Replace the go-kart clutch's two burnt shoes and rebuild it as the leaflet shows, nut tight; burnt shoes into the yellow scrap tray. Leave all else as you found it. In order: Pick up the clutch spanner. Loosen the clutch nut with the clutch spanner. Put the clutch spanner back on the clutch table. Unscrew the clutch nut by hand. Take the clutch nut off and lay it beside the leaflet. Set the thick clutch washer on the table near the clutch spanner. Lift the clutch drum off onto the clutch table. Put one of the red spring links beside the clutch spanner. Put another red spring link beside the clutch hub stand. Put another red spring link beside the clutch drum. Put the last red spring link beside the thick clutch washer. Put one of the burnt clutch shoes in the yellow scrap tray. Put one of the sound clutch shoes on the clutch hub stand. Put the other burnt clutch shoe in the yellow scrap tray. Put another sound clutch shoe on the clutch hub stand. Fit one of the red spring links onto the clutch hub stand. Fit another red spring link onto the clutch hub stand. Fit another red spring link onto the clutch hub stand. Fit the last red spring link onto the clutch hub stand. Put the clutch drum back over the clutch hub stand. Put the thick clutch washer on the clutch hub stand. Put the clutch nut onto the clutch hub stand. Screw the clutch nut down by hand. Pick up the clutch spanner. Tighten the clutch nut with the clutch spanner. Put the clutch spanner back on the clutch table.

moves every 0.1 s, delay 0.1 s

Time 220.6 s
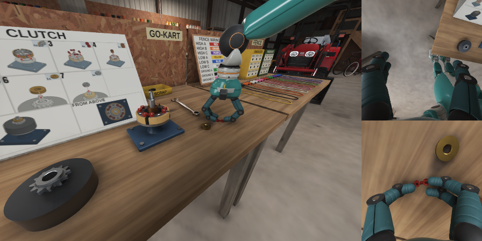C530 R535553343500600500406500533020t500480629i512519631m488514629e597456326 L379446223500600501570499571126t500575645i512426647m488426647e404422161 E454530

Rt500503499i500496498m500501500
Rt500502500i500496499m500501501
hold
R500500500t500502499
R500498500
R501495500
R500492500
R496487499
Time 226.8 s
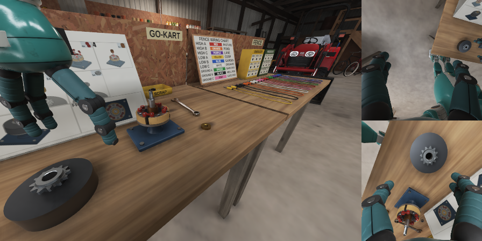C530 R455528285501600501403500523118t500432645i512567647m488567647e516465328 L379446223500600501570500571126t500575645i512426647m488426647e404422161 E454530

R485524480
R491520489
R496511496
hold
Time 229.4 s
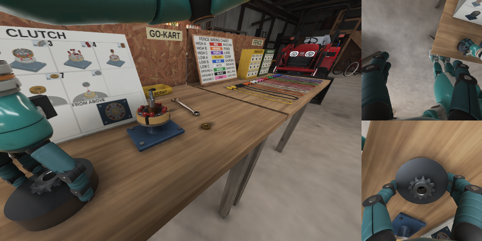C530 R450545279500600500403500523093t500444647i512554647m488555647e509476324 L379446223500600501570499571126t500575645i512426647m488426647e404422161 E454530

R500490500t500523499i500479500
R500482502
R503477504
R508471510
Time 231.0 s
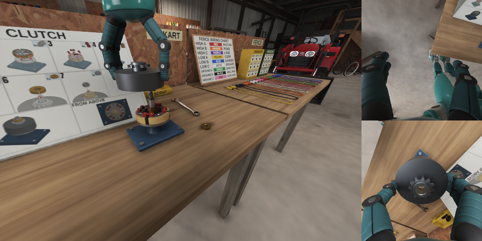C530 R480510322500600500403500523092t500444646i512553647m488554647e553454338 L379446223500600501570499571126t500575645i512426647m488426647e404422161 E454530

R505513509
R502517502
R500518499
R500514499
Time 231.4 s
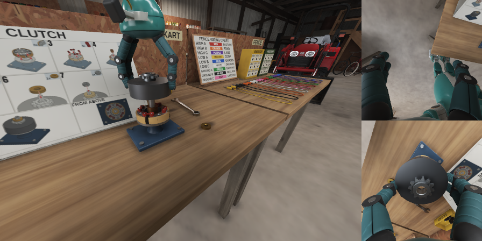C530 R481517325500600500403500523092t500444646i512553647m488554647e555457338 L379445223500600501570499571126t500575645i512426647m488426647e404422161 E454530

hold
hold
hold
hold
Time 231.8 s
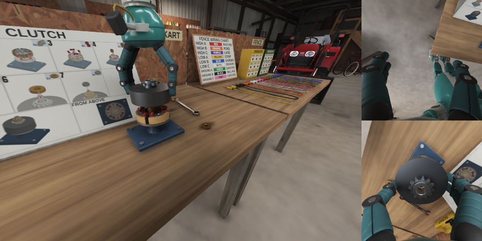C530 R481519325500600500403500523092t500444646i512553647m488554647e555458338 L379445223500600501570499571126t500575645i512426647m488426647e404422161 E454530

R499504500
R499509500
R500512500
R500513500
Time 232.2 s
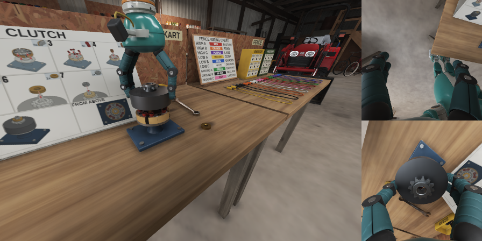C530 R481523325500600500403500523092t500444646i512553647m488554647e555460338 L379445223500600501570499571126t500575645i512426647m488426647e404422161 E454530

R500513499
R500512499
R500512500
R500511500
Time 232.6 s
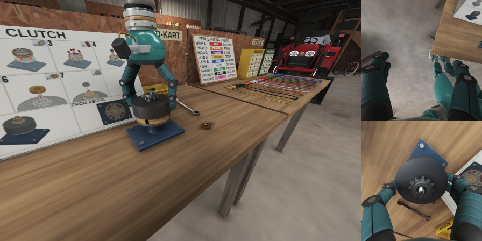C530 R481529324500600500403500523092t500444646i512553647m488554647e554463338 L379445223500600501570499571126t500575645i512426647m488426647e404422161 E454530

R500506500
hold
hold
R500500500500499500500t500517500i500485500m500486500
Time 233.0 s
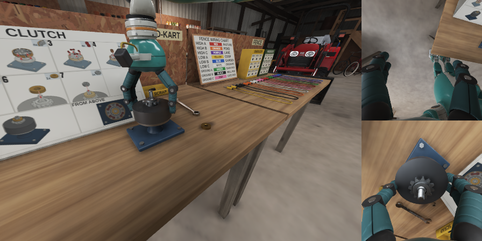C530 R481531325500600500403500523092t500444646i512553647m488554647e554464339 L379445223500600501570499571126t500575645i512426647m488426647e404422161 E454530

Rt500506500i500495500m500495500
Rt500499500i500501500m500501500
Rt500498500i500502500m500502500
Rt500497500i500503500m500503500
R500499500t500497500i500504500m500504500
R500495500t500496500i500506500m500506500
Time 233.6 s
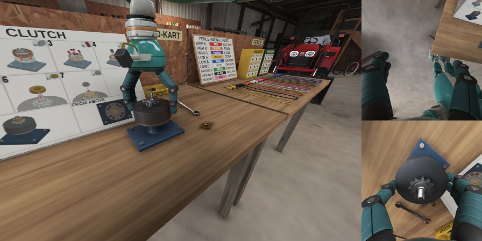C530 R481531325500600500402500522099t500440646i512556647m488556647e554464339 L379445223500600501570499571126t500575645i512426647m488426647e404422161 E454530

R501491500m500504500
R501488500500499500500
R500488500
R499488500
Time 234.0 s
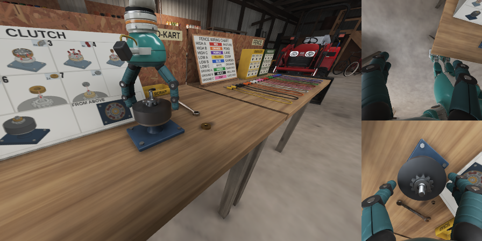C530 R481527325500600500402500521107t500436646i512561647m488561647e555462338 L379445223500600501570499571126t500575645i512426647m488426647e404422161 E454530

R500490500m500501500
R500494500
hold
hold
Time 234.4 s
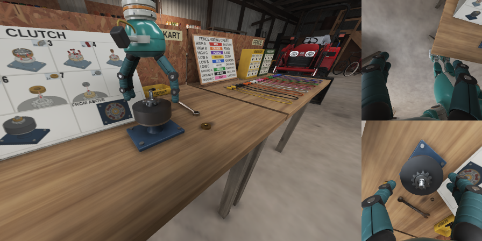C530 R481523325500600500402500521108t500436646i512561647m488561647e555461338 L379445223500600501570499571126t500575645i512426647m488426647e404422161 E454530

hold
R503494501t500509500i500493500m500494500
R507487503t500512500i500489500m500490500
R515484506t500511500i500489500m500490500
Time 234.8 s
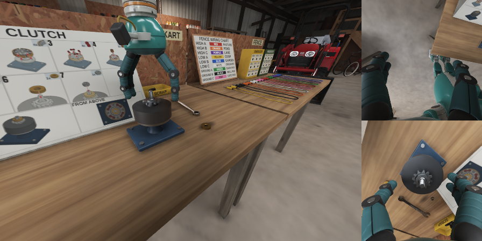C530 R483521325500600500402500521095t500444646i512555647m488556647e556459338 L379445223500600501570499571126t500575645i512426647m488426647e404422161 E454530

R523485510t500507500i500489500m500490500
R529490513i500489495m500490498e530487495
R533495513499501499500t500504499i500489491m500490494
R535502512t500506498i500487485m500488488
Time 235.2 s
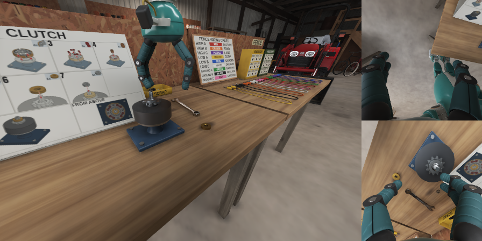C530 R494516330500600500402500522074t500451646i512540642m488543645e569455336 L379446223500600501570499571126t500575645i512426647m488426647e405422161 E454530

R535510510t500508495i500490489m500488486
R532516508t500509492i500496494m500494492
R530521505t500510489i500498498m500497495
R527526502500501500500t500510492i500500499m500501500
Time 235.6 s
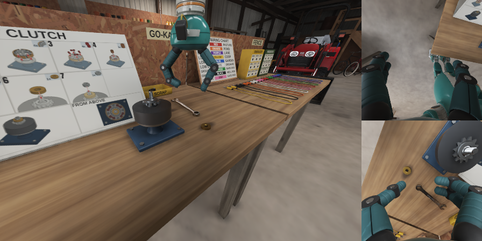C530 R509523334500600499402501522052t500463637i512531632m488532632e583454332 L379446223500600501570499571126t500575645i512426647m488426647e405422161 E454530

R524528500t500508500i500496498m500496499
R520531499t500498500i500499499m500498499
R516532497t500499495
R513532496t500500494
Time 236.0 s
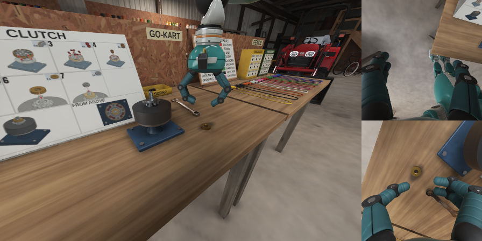C530 R518536333500600499403500523045t500467633i512529630m488530631e589455330 L379446223500600501570499571126t500575645i512426647m488426647e404422161 E454530

R510530496t500501499i500499500m500498499
R506525497t500504500i500495499m500495498
R503518499t500499500i500499500m500500499
R501510499t500500499i500502501m500502501
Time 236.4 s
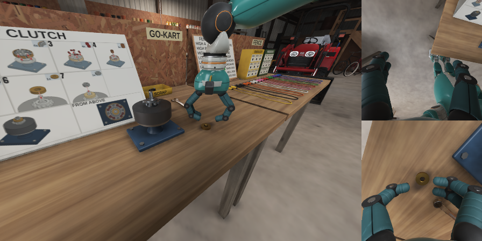C530 R521547332500600499403500523040t500469631i512527630m488527630e590459330 L379446223500600501570499571126t500575645i512426647m488426647e405422161 E454530

Ri500503501m500503501
Rt500501499
hold
R500500501
R499505501501500500500
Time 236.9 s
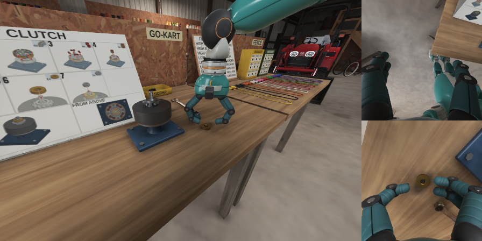C530 R521548332500600499403500523043t500469629i512529631m488530631e589460330 L379446223500600501570499571126t500575645i512426647m488426647e405422161 E454530

R498510501
R498511500
R499509500
R500505500
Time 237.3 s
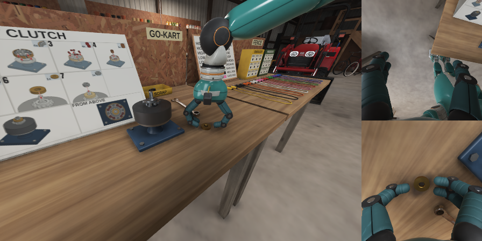C530 R520552332500600500403500523043t500469629i512530631m488530631e588462331 L379446223500600501570499571126t500575645i512426647m488426647e405422161 E454530

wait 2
R500501500
R500501501
Ri500501500
hold
Rm500501500
hold
Rt500505500i500497500m500496500
Rt500513500i500489500m500488500
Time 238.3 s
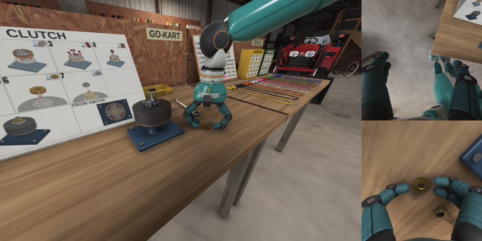C530 R520553332500600500403500523043t500469629i512530630m488530630e588462331 L379446223500600501570499571126t500575645i512426647m488426647e405422161 E454530

Ri500489500
Rt500509500i500489500m500489500
Rt500497500i500501500m500495500
Rt500495499i500499500m500500499
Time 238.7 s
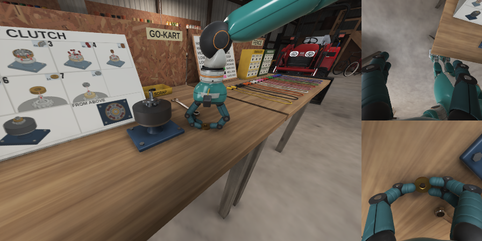C530 R520553332500600500403500523023t500480630i512521631m488519631e588462331 L379446223500600501570499571126t500575645i512426647m488426647e405422161 E454530

Rt500498498i500498499m500500499
Ri500497499m500499499
R500500500t500503499i500496499m500497499
Ri500496499
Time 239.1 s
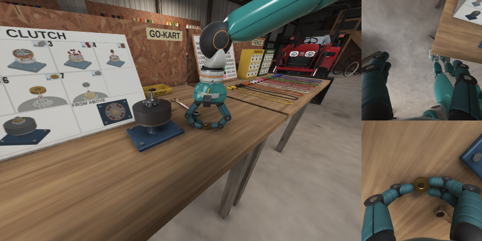C530 R520553332500600500403500523025t500477629i512520630m488518630e588462331 L379446223500600501570499571126t500575645i512426647m488426647e405422161 E454530

Rm500497500
Rt500503500
Rt500503499
R500499500t500504499i500496499m500497499
R500494500
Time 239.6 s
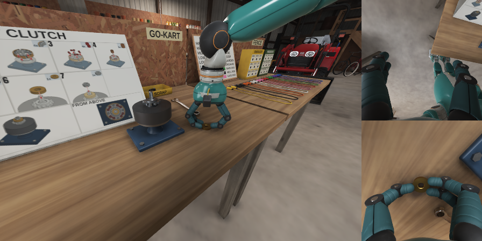C530 R520553332500600500403500523023t500477629i512519630m488516630e588462331 L379446223500600501570499571126t500575645i512426647m488426647e405422161 E454530

R499488501
R498483500e499489499
R495478499
R488468498
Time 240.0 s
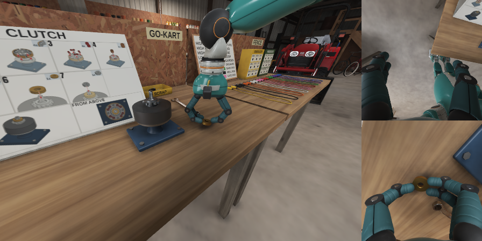C530 R519545332500600500403500523022t500477629i512518630m488515630e588458331 L379445223500600501570499571126t500575645i512426647m488426647e404422161 E454530

R480459498
R473456496
R466458495
R460465494
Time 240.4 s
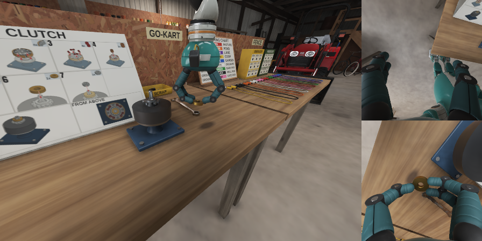C530 R508527331500600500403500523022t500477629i512518630m488515630e582455333 L379445223500600501570500571126t500575645i512426647m488426647e404422161 E454530

R455471493
R453480491
R453489490e452503507
R462497491
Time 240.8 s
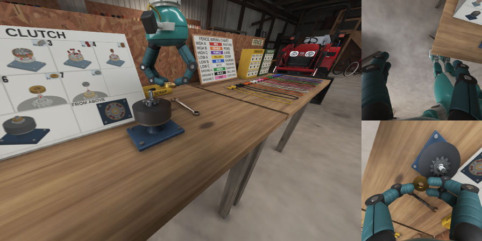C530 R488518327501600500403501523022t500477629i512518630m488515630e562457338 L379445223500600501570500571126t500575645i512426647m488426647e404422161 E454530

R475503493
R489505496
hold
hold
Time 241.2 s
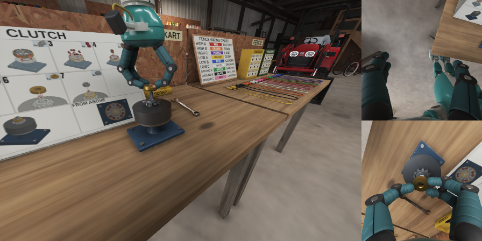C530 R481519325501600500403501523022t500477629i512518630m488515630e555458338 L379446223500600501570500571126t500575645i512426647m488426647e405422161 E454530

hold
hold
R499502501
R498504501
R498506501
